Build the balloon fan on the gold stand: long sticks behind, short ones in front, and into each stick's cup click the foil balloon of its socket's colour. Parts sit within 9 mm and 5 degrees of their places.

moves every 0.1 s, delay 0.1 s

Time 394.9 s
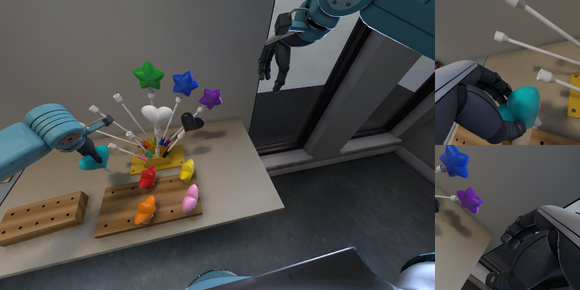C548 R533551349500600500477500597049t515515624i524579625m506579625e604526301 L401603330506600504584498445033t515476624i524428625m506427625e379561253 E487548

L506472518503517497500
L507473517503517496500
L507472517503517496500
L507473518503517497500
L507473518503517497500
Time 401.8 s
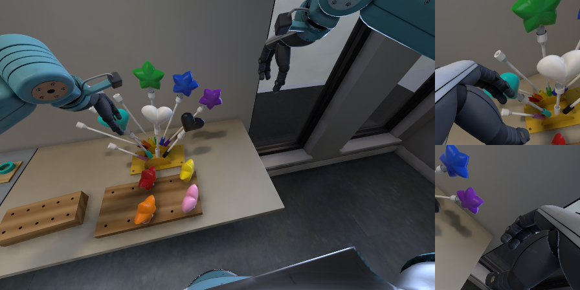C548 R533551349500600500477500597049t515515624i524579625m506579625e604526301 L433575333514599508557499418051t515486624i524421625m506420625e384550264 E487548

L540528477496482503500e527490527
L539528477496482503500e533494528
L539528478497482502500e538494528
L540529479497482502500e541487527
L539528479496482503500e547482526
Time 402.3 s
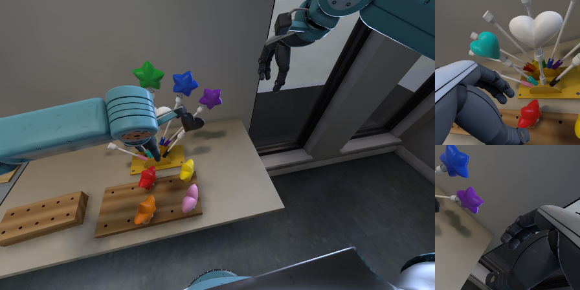C548 R533551349500600500477500597049t515515624i524579625m506579625e604526301 L454590320507600505581498441051t515486624i524421625m506421625e400548278 E487548

L539528478496482503500e550488522
L538531478497482502500e550499517
L535532480498483502500e548508512
L527533485498487501500e536517506
L518531490498492500500
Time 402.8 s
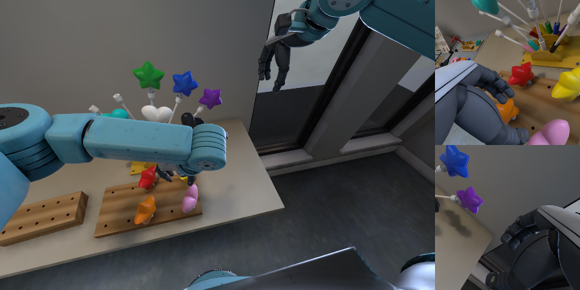C548 R533551349500600500477500597049t515515624i524579625m506579625e604526301 L473607309500600501595500470051t515486624i524421625m506421625e426545289 E487548

L509526495499496500500
L503519498e504519497
L501510500
hold
L500500500
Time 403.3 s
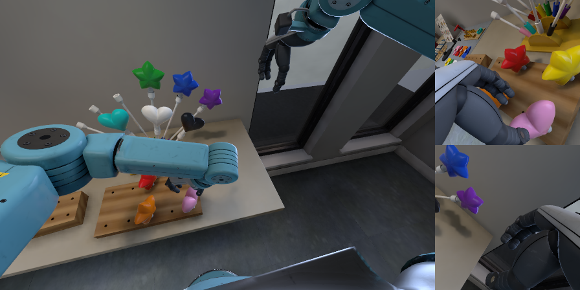C548 R533551349500600500477500597049t515515624i524579625m506579625e604526301 L477617307500600500597500475051t515486624i524421625m506421625e433554289 E487548

hold
L499502500
L499509500
L500517500
L500522499500501500500e501517496
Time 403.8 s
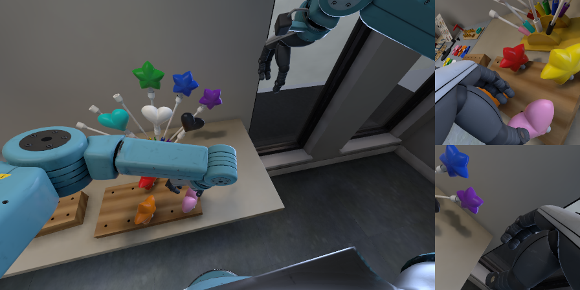C548 R533551349500600500477500597049t515515624i524579625m506579625e604526301 L477620307500600500597500475051t515486624i524421625m506421625e433555288 E487548

L500524500e500522494
L499522500e500519494
L500517500e500516494
L500509500
L500503500
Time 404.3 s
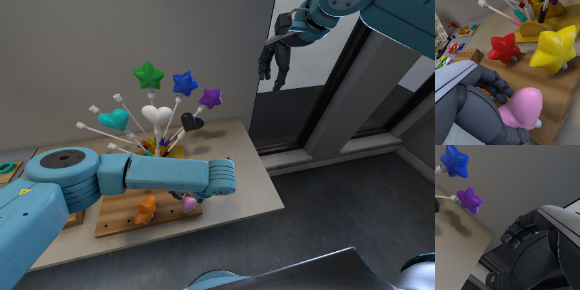C548 R533551349500600500477500597049t515515624i524579625m506579625e604526301 L477631307500600500597500474051t515486624i524421625m506421625e434565286 E487548

hold
Lt500497500i500503500m500503500
Lt500495500i500505500m500505500
Li500505500m500505500
Lt500496500i500505500m500505500
Lt500496500i500505500m500505500
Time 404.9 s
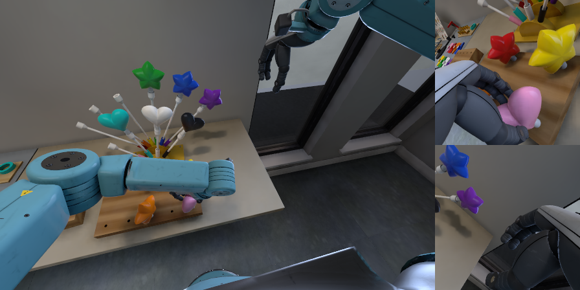C548 R533551349500600500477500597049t515515624i524579625m506579625e604527301 L476631307500600500597500474043t515482624i524425626m506425625e434566285 E487548

Lt500496500i500505500m500505500
Lt500496500i500506500m500505500
Lt500499500i500501500m500501500
Lt501493499i499503499m500503499
Lt501486497i499505498m500505498
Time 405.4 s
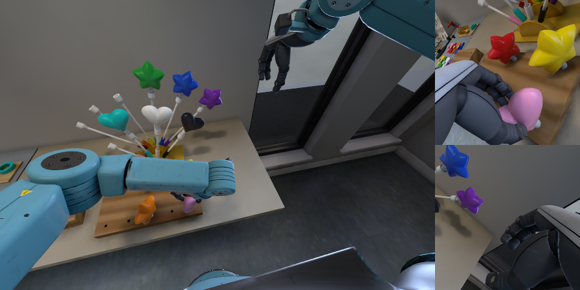C548 R533551349500600500477500597049t515515624i524579625m506579625e604527301 L476631307500600500597500474036t515481625i524430626m506430626e434565285 E487548

L500499500t501483496i499507498m500507497
L500490500
L499480500t501484497i499508499m499508498
L496473501500501499500e492481505
L491470503501503498500e485473506
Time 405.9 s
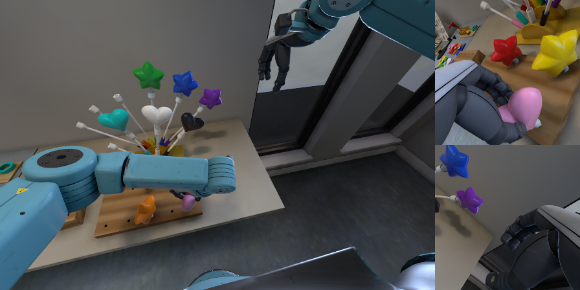C548 R533551349500600500477500597049t515515624i524579625m506579625e604527301 L476627307500600500597500474033t515478624i524430625m507430625e433564286 E487548

L479470506503507497500e472461505
L466472508505510495500e455461498
L457474511505512493500e442469487
L454477512506513493500e438475478
L453479513506514493500e437478469
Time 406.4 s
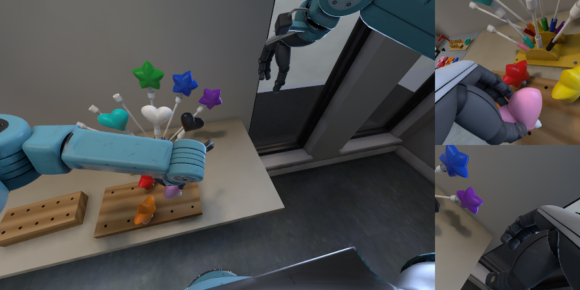C548 R533551349500600500477500597049t515515624i524579625m506579625e604526301 L463611311508599506592495461033t515478624i524430626m506430625e414546285 E487548

L453481513506514493500
L453481513507514493500
L452482513507514493500
L451483514507514493500
L450484515507514493500
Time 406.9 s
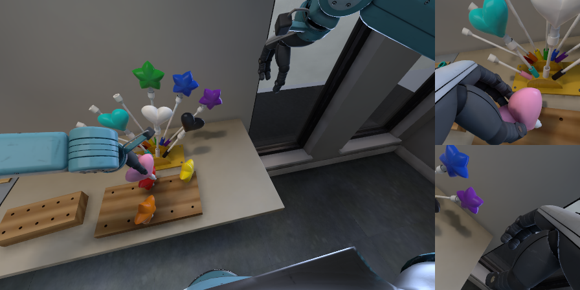C548 R533551349500600500477500597049t515515624i524579625m506579625e604527301 L439600318524596514577490437033t515478624i524430626m506430625e383538263 E487548

L450487515507514493500
L450490516507514493500
L451492517506514493500
L451491518507514493500
L451491519507514493500
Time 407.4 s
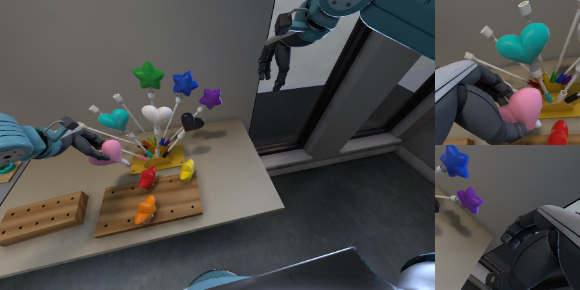C548 R533551349500600500477500597049t515515624i524579625m506579625e604527301 L412594327541590516556489418033t515478624i524430626m506430625e368538236 E487548

L451492520507514494500
L453492522508514494500
L456492524508513494500
L464495524506512495500
L473499521505510496500
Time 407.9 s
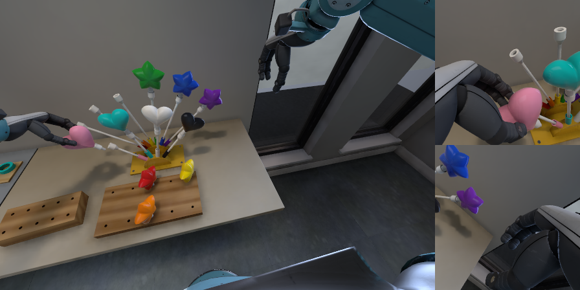C548 R533551349500600500477499597049t515515624i524579625m506579625e604526301 L387589338556582516533496406033t515478624i524430626m506430625e368541235 E487548

L486505516505507497500
L496510512503504498500
L504512507501502499500
L508512504
L506508501
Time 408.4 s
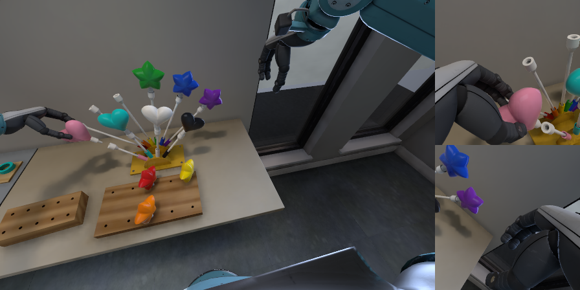C548 R533551349500600500477500597049t515515624i524579625m506579625e604526301 L381591345562577514521500402033t515478624i524430626m506430625e372548246 E487548

L502503500
L500500500501500500500
hold
hold
hold
